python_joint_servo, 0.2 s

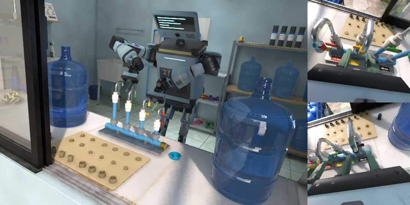R joints 126 31 -117 111 53 -64 95, 569 -130 268, 67 0 -74, 0 -100 -1, 44. L joints 116 18 -123 104 33 -68 113, 583 72 194, 79 1 -62, 2 -100 1, 44. Torso joints 471. Base. Camera 1645 670 608, -84 -45 -29, -50 86 10
right.servo_j([2.198, 0.542, -2.040, 1.946, 0.923, -1.122, 1.651])
right.gripper.move(0.044)
left.servo_j([2.030, 0.308, -2.146, 1.820, 0.571, -1.178, 1.980])
left.gripper.move(0.044)
torso.move(0.471)
base.move(0.000, 0.000, 0.000)

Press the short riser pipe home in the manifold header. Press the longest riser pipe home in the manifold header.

right.servo_j([2.102, 0.522, -2.081, 1.929, 0.774, -1.105, 1.739])
left.servo_j([1.888, 0.282, -2.186, 1.773, 0.292, -1.262, 2.109])
torso.move(0.470)
